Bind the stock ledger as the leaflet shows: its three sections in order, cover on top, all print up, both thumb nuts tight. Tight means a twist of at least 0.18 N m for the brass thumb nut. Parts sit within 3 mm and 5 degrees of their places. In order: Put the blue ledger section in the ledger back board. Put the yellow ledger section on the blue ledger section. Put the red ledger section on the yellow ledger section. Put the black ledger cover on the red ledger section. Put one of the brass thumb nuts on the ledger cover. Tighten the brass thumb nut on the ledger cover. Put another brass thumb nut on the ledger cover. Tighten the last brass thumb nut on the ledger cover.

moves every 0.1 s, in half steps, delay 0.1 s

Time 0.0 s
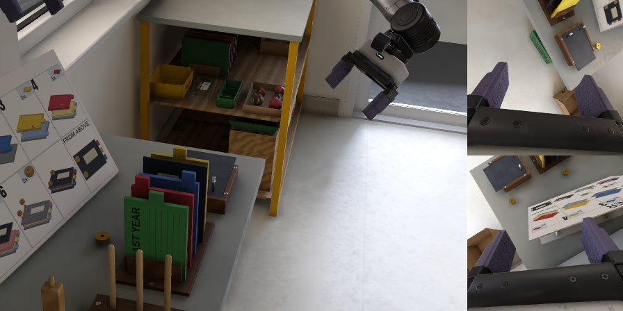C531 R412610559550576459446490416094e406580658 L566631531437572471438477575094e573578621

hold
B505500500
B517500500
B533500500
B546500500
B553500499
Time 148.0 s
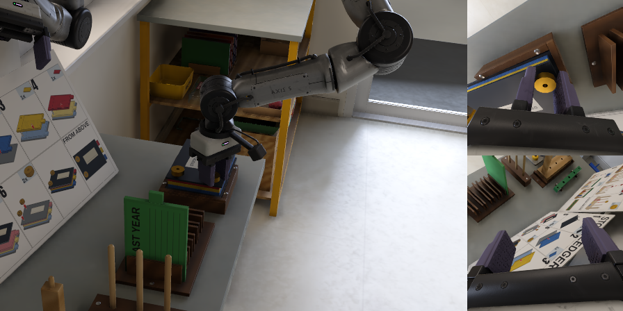C531 R414615515528557423428460444094e411635617 L504681530500600500427500432027e580605540

hold
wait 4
L498498502
hold
hold
L498498500500536500500
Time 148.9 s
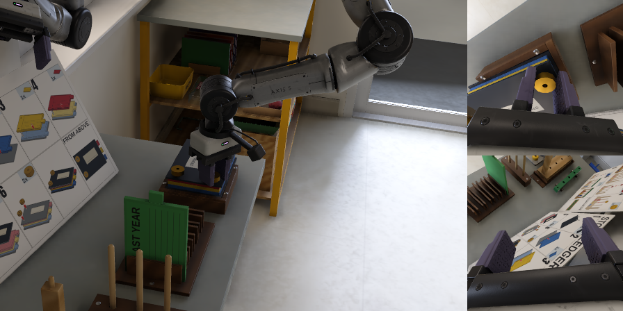C531 R414615515528557423428460444094e411635617 L504681530500600500426500433027e580605540

L498498500500570500500
L500498500500584500500
L502498498500580500500
L500498498500552500500
L500498500500520500500
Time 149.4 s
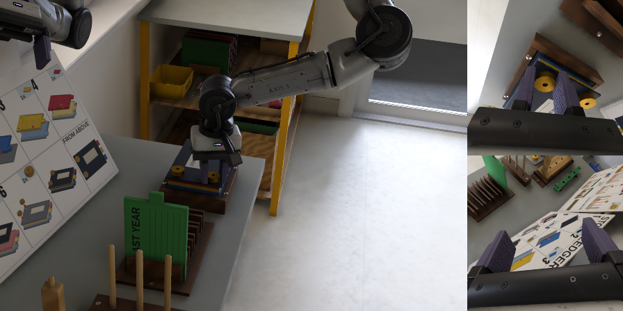C531 R414615515528557423428460444094e411635617 L504681530500600500401500486028e578601534

hold
hold
L500500500500536500500
L500500500500570500500e488474470
L500500498500584500500
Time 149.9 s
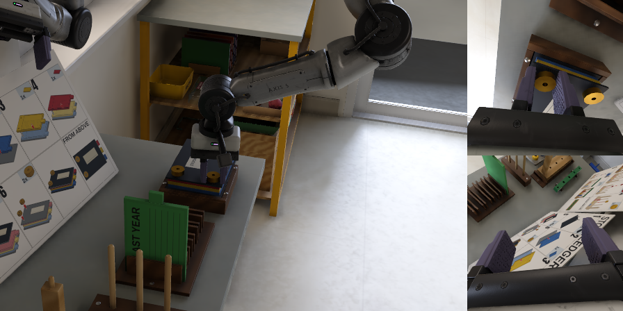C531 R414615516528557423428460444094e411635617 L504681531500600500400500507027e578599532

L500498498500580500500
L500498500500552500500
hold
hold
L500500500500500500500
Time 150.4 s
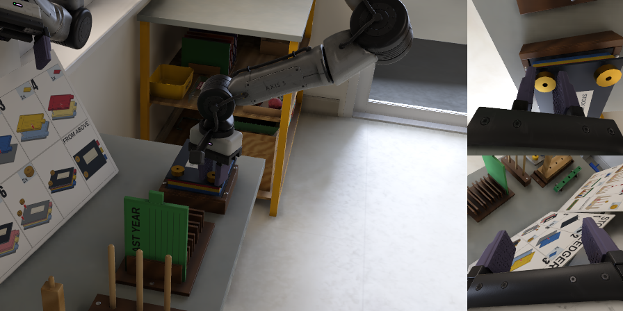C531 R414615515528557423428460444094e411635617 L504681530500600500413500550027e575594526

L500500500500506500500
L500500500500536500500
L500500500500566500500
L498500500500582500500
L498500500500580500500
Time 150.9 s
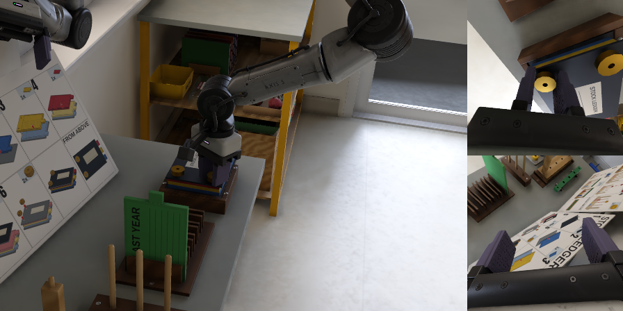C531 R414615515528557423428460444094e411635617 L504681530500600500433500574028e573592524

L500500500500552500500
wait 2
L500500502500502500500
hold
L500500500500502500510
hold
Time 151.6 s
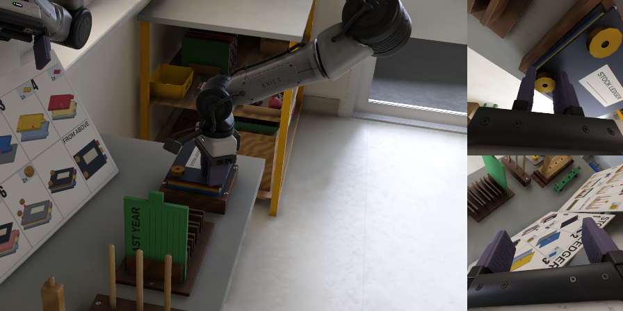C531 R414615515528557423428460444094e411635617 L504681530500600500459500591026e570588520

hold
hold
hold
hold
L500498500500492500500
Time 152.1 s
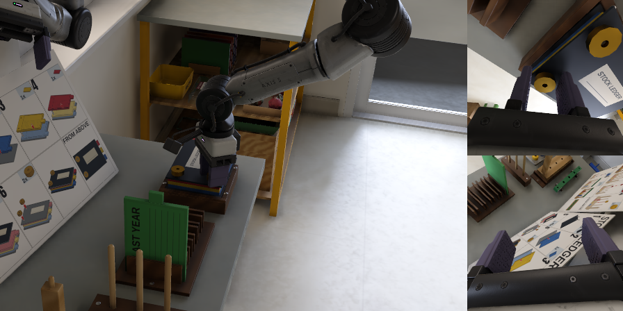C531 R414615515528557423428460444094e411635617 L504681530500600500460500591036e570588520

L500498500500458500500
L500500502500422500500
L500502502500406500500
L500502500500402500500
L500500498500400500500
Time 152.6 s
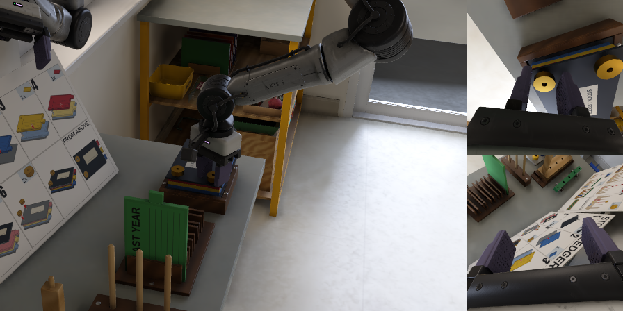C531 R414615515528557423428460444094e411635617 L504681530500600500417500556036e574593525

L502500500500402500500
L500500502500402500500
L500500500500400500500
L500500500500400500500
L500500500500402500500
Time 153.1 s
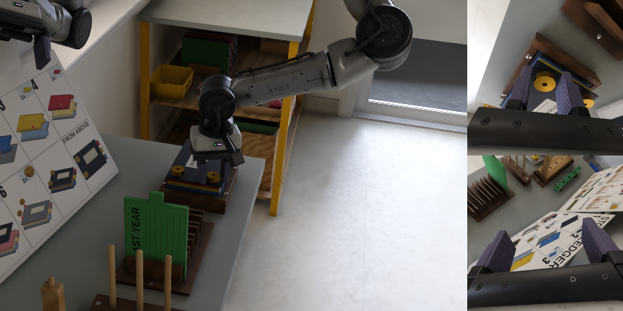C531 R414615515528557423428460444094e411635617 L504681530500600500405500468036e578601534

L500500500500402500500
L500500500500410500464
hold
L498500500500498500500
L498500498500514500500
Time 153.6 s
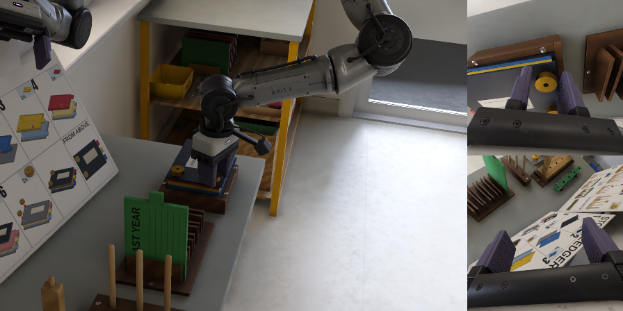C531 R414615516528557423428460444094e411635617 L504681531500600500446500416036e580607543

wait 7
L500502500
hold
hold
L500502500498536500500
L500502500498570500500
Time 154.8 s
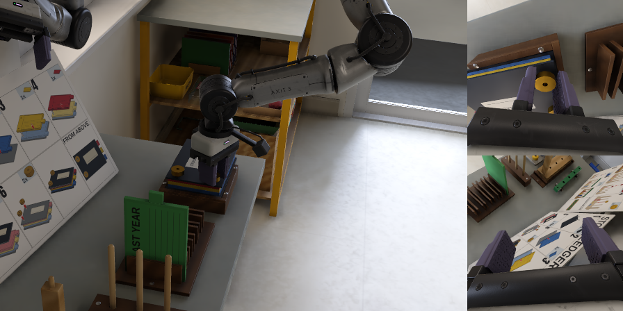C531 R414615515528557423428460444094e411635617 L504681530500600500440500420027e580607542

L500502500500586500500
L500502498500580500500
L500502500500550500500
L500500500500520500500
hold
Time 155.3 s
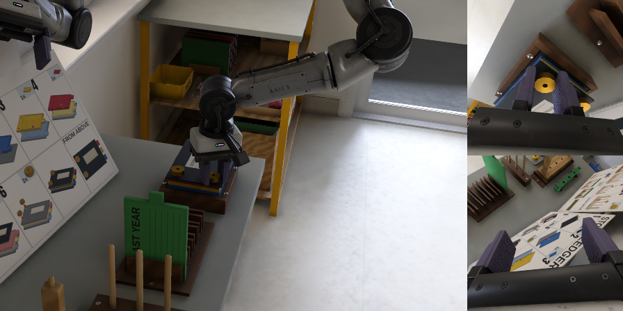C531 R414615515528557423428460444094e411635617 L504681530500600500405500468027e579602536

hold
L498500500500536500500e492484481
L498500500500570500500
L500500498500586500500
L500500500500580500500
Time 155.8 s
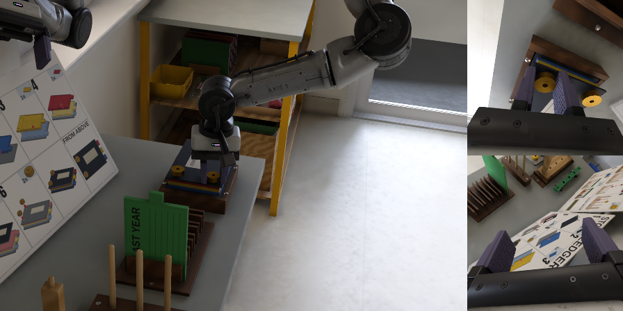C531 R414615515528557423428460444094e411635618 L504681530500600500400500501028e577599532

L500500500500550500500
L500500500500520500500
hold
hold
L498500500500536500500
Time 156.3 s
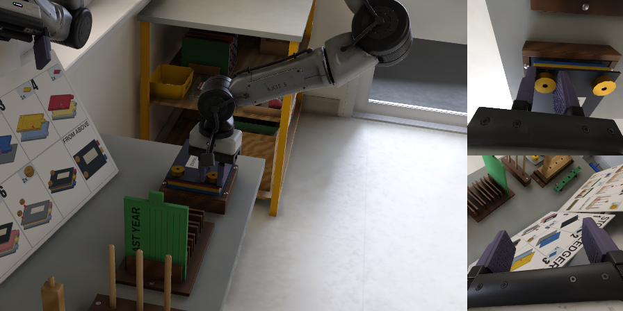C531 R414615515528557423428460444094e411635618 L504681530500600500405500530027e576596529

L498500500500572500500
L498500500500586500500
L498500500502578500500
L500500500502550500500
L500500500500520500500
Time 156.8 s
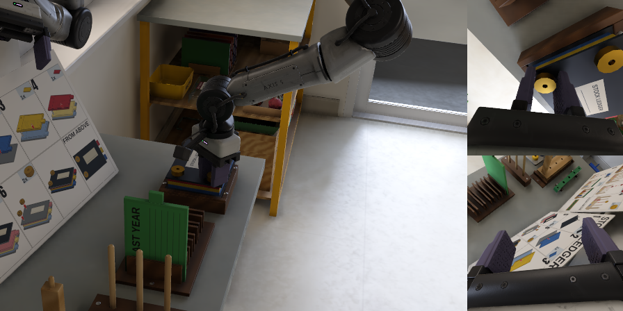C531 R414615515528557423428460444094e411635618 L504681530500600500438500578028e572591523

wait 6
L502500502
hold
hold
L500500502500502500515
hold
hold
hold
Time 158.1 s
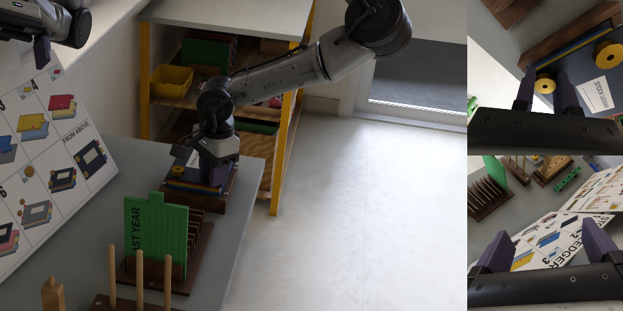C531 R414615515528557423428460444094e411635618 L504681530500600500441500581027e572590523

hold
hold
L500490498500498500500
L498476500500494500500
L494474501500478500500
